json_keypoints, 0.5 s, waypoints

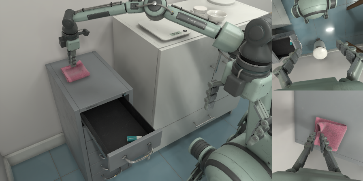R 539 -764 676, 0 -27 -96, 2 96 -27, 16. L 407 -5 870, 0 0 -100, 0 100 0, 116. Camera 809 192 1283, -43 -64 -63, -84 54 2
{"right": {"points": [538.4, -731.4, 791.3, 538.3, -781.5, 680.8, 538.8, -746.9, 671.0]}, "left": {"points": [407.2, -4.6, 989.8, 407.1, 63.3, 869.8, 407.1, -72.7, 869.9]}}

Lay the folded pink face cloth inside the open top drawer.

{"right": {"points": [562.6, -653.8, 839.6, 562.1, -700.6, 727.7, 562.5, -665.8, 718.9]}}
